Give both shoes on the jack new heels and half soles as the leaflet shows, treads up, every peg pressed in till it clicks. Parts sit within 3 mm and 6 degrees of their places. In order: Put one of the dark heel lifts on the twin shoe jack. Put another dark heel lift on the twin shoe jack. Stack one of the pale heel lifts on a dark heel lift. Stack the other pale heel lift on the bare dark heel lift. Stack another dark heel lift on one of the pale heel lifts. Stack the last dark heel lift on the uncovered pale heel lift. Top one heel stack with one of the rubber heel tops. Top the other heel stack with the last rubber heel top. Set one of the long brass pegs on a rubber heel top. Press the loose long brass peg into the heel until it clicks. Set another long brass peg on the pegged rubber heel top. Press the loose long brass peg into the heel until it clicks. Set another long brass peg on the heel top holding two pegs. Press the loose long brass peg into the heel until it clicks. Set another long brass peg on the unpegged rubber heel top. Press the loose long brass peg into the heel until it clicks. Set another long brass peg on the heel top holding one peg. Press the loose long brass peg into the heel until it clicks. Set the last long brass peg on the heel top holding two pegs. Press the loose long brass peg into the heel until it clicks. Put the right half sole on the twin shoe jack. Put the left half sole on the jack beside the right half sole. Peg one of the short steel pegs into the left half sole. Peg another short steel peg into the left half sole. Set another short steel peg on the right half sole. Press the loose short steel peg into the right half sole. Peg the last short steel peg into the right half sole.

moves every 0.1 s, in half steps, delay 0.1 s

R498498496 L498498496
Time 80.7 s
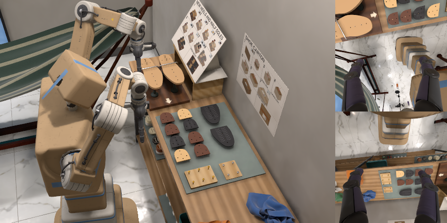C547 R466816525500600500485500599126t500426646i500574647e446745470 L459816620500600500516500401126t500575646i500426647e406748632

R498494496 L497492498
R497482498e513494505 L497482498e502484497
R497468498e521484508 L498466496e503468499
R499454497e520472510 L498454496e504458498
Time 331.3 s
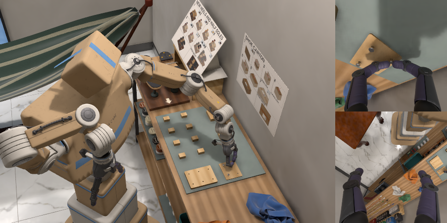C547 R445785431499600500551500586126t500426646i500574647e390717416 L576905545528595486545500589004t500511631i500490632e521810586

Lt500497498i500505498
Lt500497499i500503499
L498494500
L498490500
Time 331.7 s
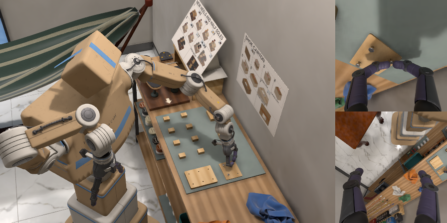C547 R445785431499600500551500586126t500426646i500574647e390717416 L576905545528595486545500589004t500511630i500491631e521810586

L498486500
L491474507
L479458521
L464452544
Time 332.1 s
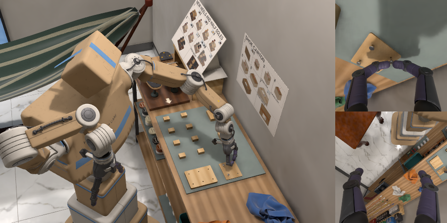C547 R445785431499600500551500586126t500426646i500574647e390717416 L576903546528595486545500589004t500511630i500491631e521808588

L447458567
L435464581e473462599
L432466585i500504498
L432468585t500497498
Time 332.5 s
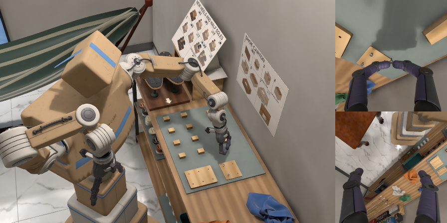C547 R445785431499600500551500586126t500426646i500574647e390717416 L567894558529595486545500589004t500511630i500490631e517802607

L430468587i500505497
L432468585
L432468585
L432468585
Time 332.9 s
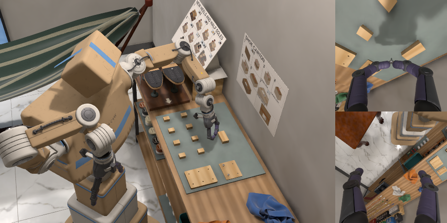C547 R445785431499600500551500586126t500426646i500574647e390717416 L553888576529595486545500589004t500511630i500491631e507792626

L432466585
L434466585
L434468585
L434468583
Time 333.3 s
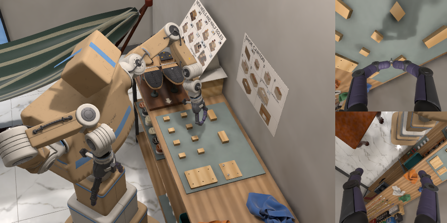C547 R445785431499600500551500586126t500426646i500574647e391717416 L539881595528595486545500589004t500511630i500491631e494778638

L434466585t500498499i500504498e427434525
L434466585
L434468583
L434468585
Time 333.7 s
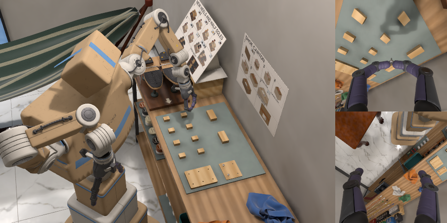C547 R445785431499600500551500586126t500426646i500574647e391717416 L526875613528595486545500589004t500511630i500491631e479764644

L434468585
L438468586
L443470590
L458472595
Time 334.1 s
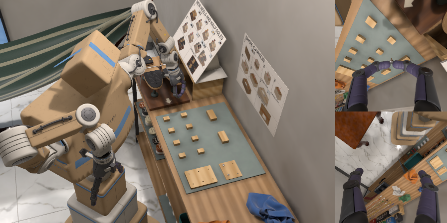C547 R445785431499600500551500586126t500426646i500574647e391717416 L512869631528595486545500589004t500511630i500491631e465752643

L477478603
L500488605
L523500600502500500500
L526508577
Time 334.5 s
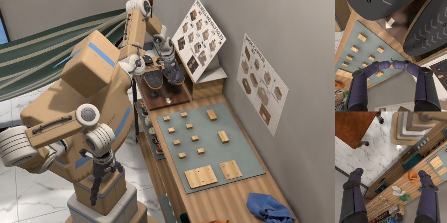C547 R444785431499600500551500586126t500426646i500574647e391717416 L507865652528595485545501589004t500511630i500491631e461750643

L513514545502500500500
L500512514
L496504501
hold
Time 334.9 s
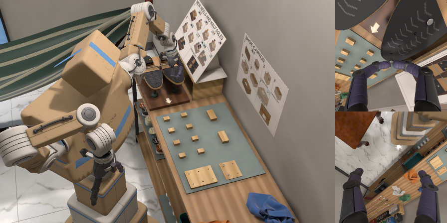C547 R445785432499600500551500586126t500426646i500574647e391717416 L511868663528595486545500589004t500511630i500491631e465756645

hold
hold
L496498501
L494500501
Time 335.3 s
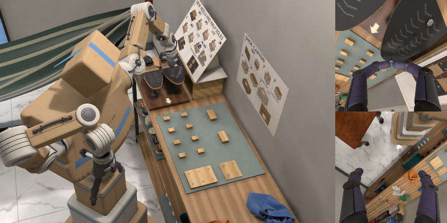C547 R445785431499600500551500586126t500426646i500574647e391717416 L511868663528595486545500589004t500511631i500491631e465756645

L492502503
L490504503
L492504501
L496502501
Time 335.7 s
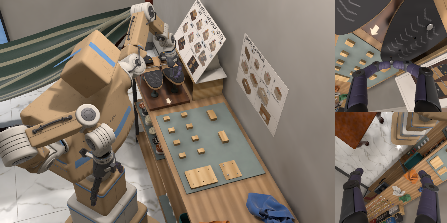C547 R445785431499600500551500586126t500426646i500574647e391717416 L510869664528595486545500589004t500511631i500491631e465757645

L498502500
L498502498
L498502498
hold
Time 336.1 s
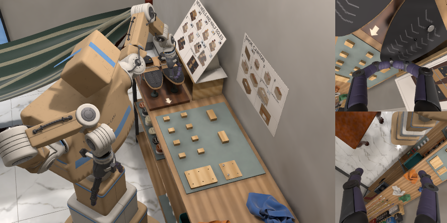C547 R445785431499600500551500586126t500426646i500574647e391717416 L509870664528595486545500589004t500511631i500491631e465758645

hold
hold
hold
L498498498
L498502498
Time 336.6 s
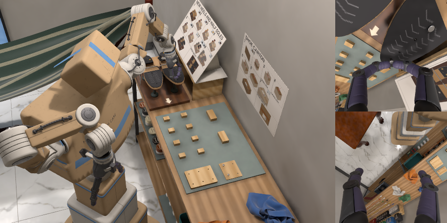C547 R445785431499600500551500586126t500426646i500574647e391717416 L510870664528595486545500589004t500511630i500491631e465758645

L498506498t500497498
hold
Lt500496498
hold
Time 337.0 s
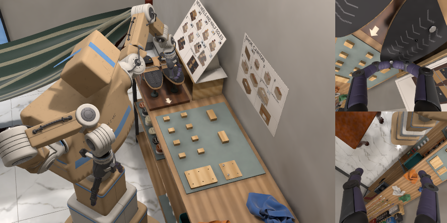C547 R444785431499600500551500586126t500426646i500574647e391717416 L509871664528595486545500589004t500511630i500491631e466759646

hold
L500500498
hold
hold
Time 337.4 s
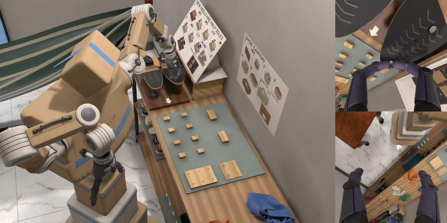C547 R445785431499600500551500586126t500426646i500574647e391717416 L510871664528595486545500589004t500511630i500490631e466759646

L498498498
hold
hold
Lt500496498i500506498
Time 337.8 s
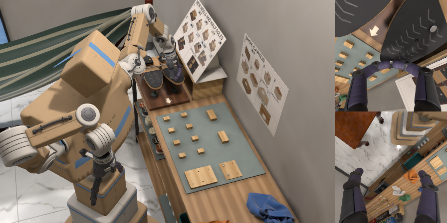C547 R445785431499600500551500586126t500426646i500574647e391717416 L510871664528595486545500589004t500511630i500490631e466759646

L498500498t500494496i500509495
L498502498t500493496i500511494
L500506498
L500508498
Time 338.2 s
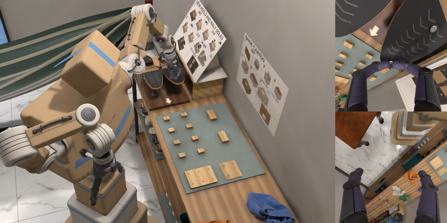C547 R444785431499600500551500586126t500426646i500574647e391717416 L510871664528595486545500589004t500511630i500490631e466759646

L498508498
L498512498
L498514498
hold
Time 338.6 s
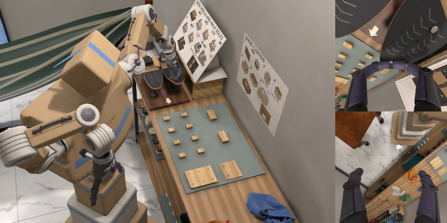C547 R444785431499600500551500586126t500426646i500574647e391717416 L510872664528595486545499589004t500511629i500490630e466760646

hold
L498500498t500495498i500508497
L498496498t500498499i500503499
Lt500501500i500499500
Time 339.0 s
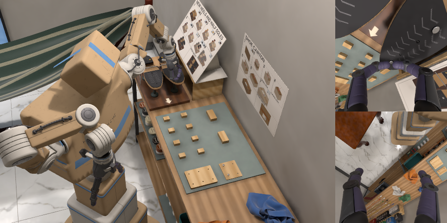C547 R445785431499600500551500586126t500426646i500574647e391717416 L510873664528595486545500589004t500511630i500490631e466760646

L498496500t500503500i500497500
L498488498t500505500i500496500
L498482498t500503500i500496500
L496486499i500497500
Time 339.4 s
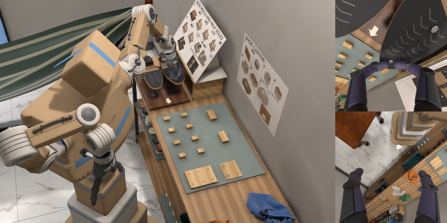C547 R445785431499600500551500586126t500426646i500574647e391717416 L510872664528595486545500589011t500515630i500488630e466760646

L496492501t500501500i500498500
hold
hold
Lt500495500i500505500
hold
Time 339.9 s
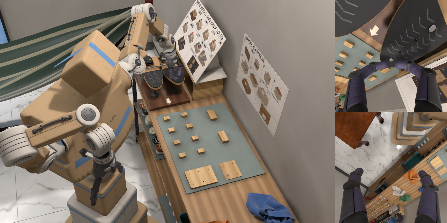C547 R445785431499600500551500586126t500426646i500574647e391717416 L510871664528595486545500589014t500516630i500485630e466758645

Lt500495500i500505500
Lt500497500i500505500
Lt500497500i500505500
Lt500497500i500505500
